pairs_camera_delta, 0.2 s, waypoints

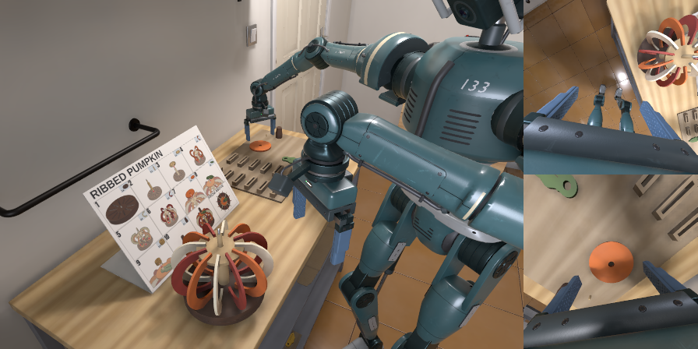R -5 -172 1467, 1 84 54, -88 27 -40, 110. L 93 97 572, 1 84 54, -41 -49 77, 110. Base. Camera 719, -1 -84 -54

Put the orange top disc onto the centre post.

R: position x=+0 y=+19 z=+11 | base forward=+0 left=+0 turn_left=+0.0
